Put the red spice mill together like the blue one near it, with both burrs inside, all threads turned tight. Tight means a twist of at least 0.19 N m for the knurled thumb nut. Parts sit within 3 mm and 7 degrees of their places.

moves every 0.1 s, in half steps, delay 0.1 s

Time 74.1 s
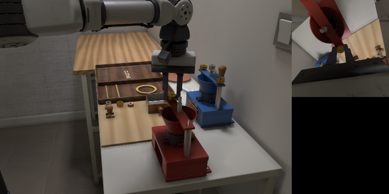C526 R518581410499600500405499532025e439518367

R501500498500530500500
hold
hold
R501500498500500500510
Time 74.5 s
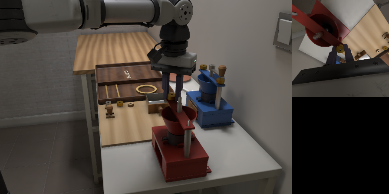C526 R518581410499600500410499544024e439517367

Re501508498
hold
R500500500
hold
hold
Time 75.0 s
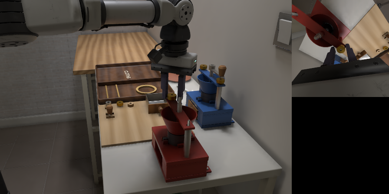C526 R518580410499600500410499544034e439518367

hold
hold
R497482503500496500500
R495464509500490500497
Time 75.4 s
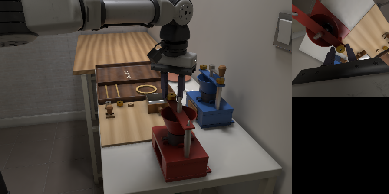C526 R518579410499600500410499543034e439518367

R482468527500466500500
R468488549500438500500
R458508561500420500500
R452520567500412500500
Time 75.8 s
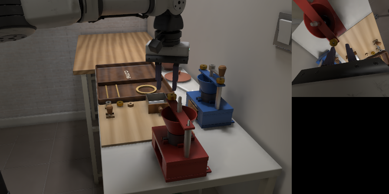C526 R512576418499600500400499507031e438516367

R451528569500410500500
R453530570500408500500
R453530570500408500500
R453530570500408500500
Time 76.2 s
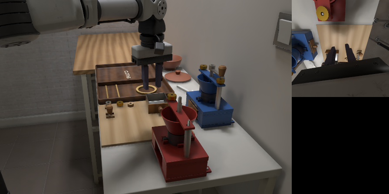C526 R502582433500600500417500444031e440519367

R453530570500410500500
R453530570500410500500
R450528570500410500500
R451530569500408500500e525530527
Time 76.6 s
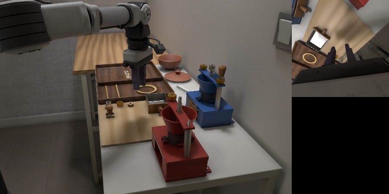C526 R492588447500600500468500405031e444524371

R453532570500408500500e526532531
R453536570500410500500e525532532
R451542569500410500500
R454550566500412500500
